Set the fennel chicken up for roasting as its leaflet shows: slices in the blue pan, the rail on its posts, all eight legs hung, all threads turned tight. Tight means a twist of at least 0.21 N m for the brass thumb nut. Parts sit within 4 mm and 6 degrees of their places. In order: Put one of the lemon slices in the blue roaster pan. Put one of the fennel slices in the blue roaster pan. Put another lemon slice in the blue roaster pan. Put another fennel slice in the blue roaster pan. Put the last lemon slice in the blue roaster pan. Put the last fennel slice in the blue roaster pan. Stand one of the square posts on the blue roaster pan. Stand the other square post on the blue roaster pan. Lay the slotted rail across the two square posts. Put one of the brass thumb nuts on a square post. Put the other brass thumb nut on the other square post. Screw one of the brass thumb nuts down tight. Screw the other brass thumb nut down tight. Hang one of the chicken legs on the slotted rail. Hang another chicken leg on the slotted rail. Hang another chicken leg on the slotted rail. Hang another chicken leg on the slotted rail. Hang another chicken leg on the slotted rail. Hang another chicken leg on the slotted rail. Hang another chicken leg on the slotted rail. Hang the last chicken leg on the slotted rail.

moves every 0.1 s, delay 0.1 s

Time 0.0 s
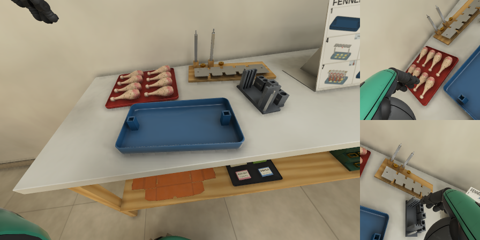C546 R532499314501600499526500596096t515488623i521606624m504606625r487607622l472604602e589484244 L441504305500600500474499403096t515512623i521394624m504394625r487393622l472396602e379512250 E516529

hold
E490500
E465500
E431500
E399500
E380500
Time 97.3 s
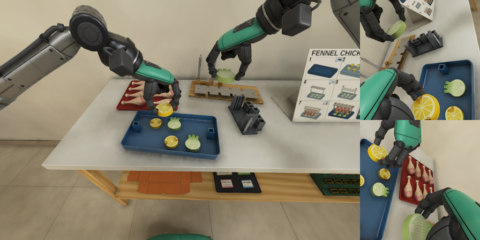C545 R535543340512597523411500545051t514513624i524578625m506580625r490543556l478542551e606542277 L492562322500600500414500450041t515482624i524426626m506426626r491459564l479461558e400545277 E500534

R501500521501501500500 L530540521
R500499511 L530540521
Rt501512499 L530539521
L530540520501501500500
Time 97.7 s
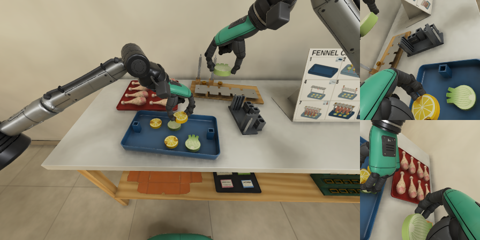C545 R535543349512597523411500546051t514513624i524578625m506580625r490543556l478542551e602541280 L504578330500600499413499450041t515482624i524426626m506426626r490459564l479461558e411552283 E500534

L529538520e527512509
L523531516e522509507
L516521512e516506504
L508511506
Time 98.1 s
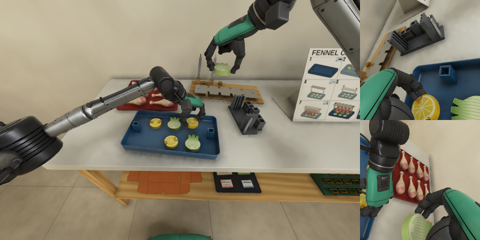C545 R535542349512597523411500546051t515513624i524578625m506580625r490543556l478542551e602541280 L515593338499600499413499451041t515482624i524426626m506426626r490459564l479461558e422557286 E500534

hold
hold
hold
L500500500
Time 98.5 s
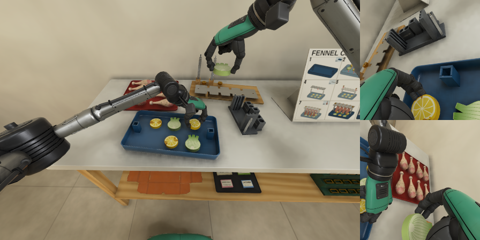C545 R535543349512597523411500546051t515513624i524578625m506580625r490543556l478542551e602541281 L518596340500600500413500451041t515482624i524426626m506426626r490459564l479461558e424558287 E500534

hold
hold
hold
hold
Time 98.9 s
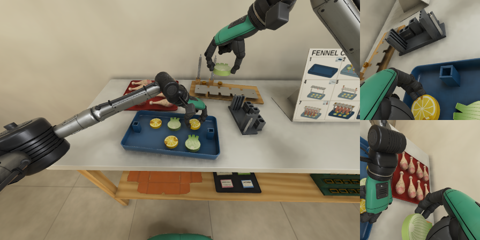C545 R535543349512597523411500546051t515513624i524578625m506580625r490543556l478542551e602541280 L517596340500600500413500451041t515482624i524426626m506426626r491459564l479461558e424558287 E500534

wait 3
L500505502
L500511504500499500500
L500514503
L500511501
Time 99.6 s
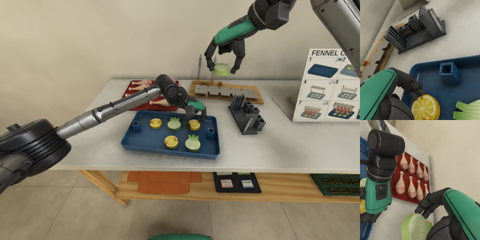C545 R535543349512597523411500546051t515513624i524578625m506580625r490543556l478542551e602541281 L517599341500600500413500451041t515482624i524426626m506426626r491459564l479461558e424559287 E500534

L500507500t501500500i500498500m500498500r500501501
Lt500506500i500492500m500492500l500500501
L500501499t500510500i500489500m500489500
Lt500509500i500490500m500490500r499500501
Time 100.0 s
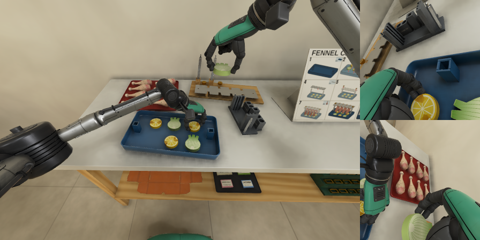C545 R535543349512597523411500546051t515513624i524578625m506580625r490543556l478542551e602541281 L518602341500600500413500451050t515486624i524421626m506421626r491460565l479461559e425561286 E500534

Li500495500m500495500
L500500500
L500498500
L500488500
L497476499
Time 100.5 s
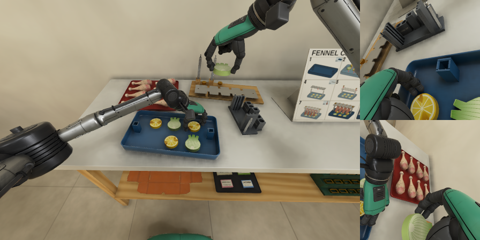C545 R535543349512597523411500546051t515513624i524578625m506580625r490543556l478542551e602541280 L518602341500600500413500451064t515493624i524414626m506414626r490460566l479461559e425561286 E500534

L486465495500497500500
L474460491500494500500
L465457489500492500500
R498500499 L462456488500492500500e467481490
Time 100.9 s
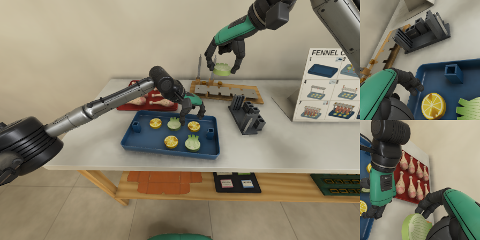C545 R535543349512597523411500546051t515513624i524578625m506580625r490543556l478542551e602541280 L512590339500600500415500447064t515493624i524414626m506414626r490460566l479461559e419557286 E500534

R493506496 L461457487499492500500e468479488
R485512493 L461457487499491500500
R474521489 L459458487499491500500
R466528486 L456462486499491500500
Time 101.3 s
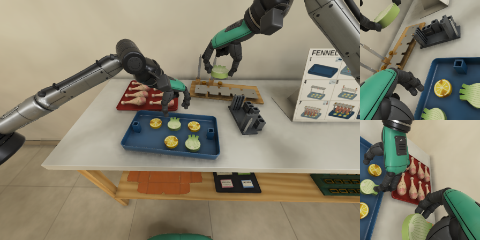C545 R532545348512597523411500546051t515513624i524578625m506580625r490543556l478542551e601542280 L497572334500600501422501437064t515493624i524414626m506414626r490460566l479461559e406549281 E500534

R461531484 L452468485499491500500
R460531483 L449475484500491500500
R461532482 L446484482500491501500
R461532483 L444491482499491501500
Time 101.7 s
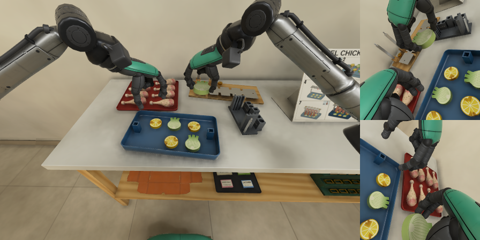C545 R518557342512597523411500546051t515513624i524578625m506580625r490543556l478542551e597548282 L478559329501600501431501428064t515493624i524414626m506414626r490460566l479461559e393544271 E500534

R461532483e484511507 L443496482499491500500
R461532483 L443499482499491500500e470485445
R461531483 L443499482499492500500e474480440
R461531483 L444499482499492500500
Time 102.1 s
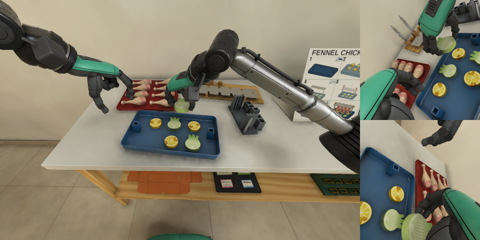C545 R502571335512597523411500546051t515513624i524578625m506580625r490543556l478542551e591553285 L455557321500600501441501419064t515493624i524414626m506414626r490460566l479461559e380539250 E500534

R461531483 L444499482500491500500
R461533483 L444500482500491501500
R462532484 L443499482499491501500
R463530484 L443500482499492500500
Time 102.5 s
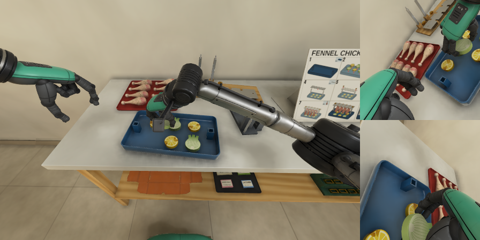C545 R485584328512597523411500546050t515513624i524578625m506580625r490543556l478542551e580559287 L432557314500600501451501413064t515493624i524414626m506414626r490460566l479461559e374530225 E500534

R470524487t501512499i499495500m501492499 L444500482500492500500
R479517490 L446500483500492500500
R490508495 L457499486500493500500
L469499490500495500500
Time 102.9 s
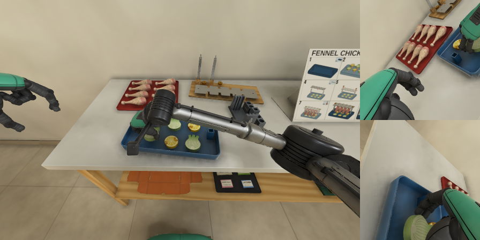C545 R474594323512597523411500546048t515514624i523576625m506580625r490543556l478542551e571565288 L412557307500600501460501408064t515493624i524414626m506414626r490460566l479461559e377522204 E500534

L484499495
R501500501 L495500498499499501500
L500500500
hold
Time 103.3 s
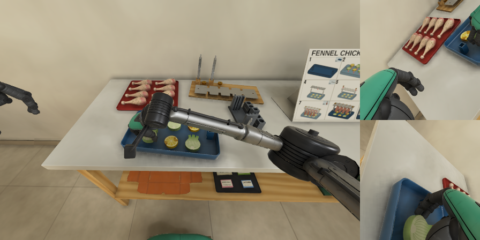C545 R472595322512597523411500546048t515514624i523576625m507579626r490543556l478542551e570565288 L401557304501600500466501406064t515493624i524414626m506414626r490460566l479461559e379521199 E500534

R500501499500501500500
R498506499
R496512498
R497514499
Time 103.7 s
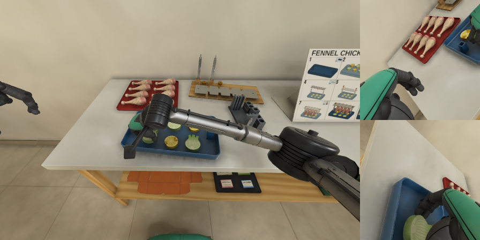C545 R472596322512597523412500547048t515514624i523576625m507579626r490543556l478542551e570565287 L401557304500600500466500406064t515493624i524414626m506414626r490460566l479461559e379521200 E500534

R498512499t500509499i500497500m500494499
R500508500t500503500i500499500m500498500
R500504500t500499500i500501500m500501500
Rt500499500i500502500
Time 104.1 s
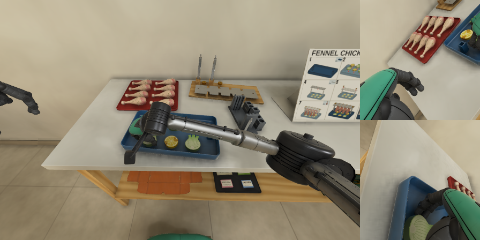C545 R471601322512597523412500547049t515514624i524576626m507579626r490543556l478542551e569568287 L401557304500600500466500406064t515493624i524414626m506414626r490460566l479461559e379521200 E500534

Rt500498500i500502500m500502500
Rt500498500i500503500m500502500
Rt500495500i500508500m500506500r500499502l500499501
Rt500493500i500513500m500507500r500497503
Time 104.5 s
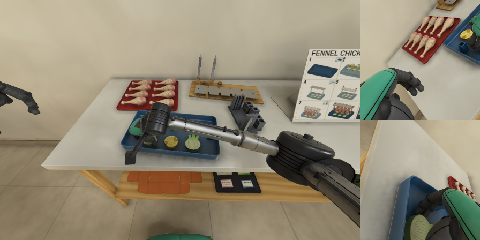C545 R471602322512597523412500547054t515511625i523578625m507582626r490543556l478542551e569568286 L401557304500600500466500406064t515493624i524414626m506414626r490460566l479461559e379521200 E500534

Rt500495500i500513500r500498506l501498505
Ri500510500r500499504l501499503 L500500500
R500496500i500506499r500500503l501499506
R501486500i500502499r500500502
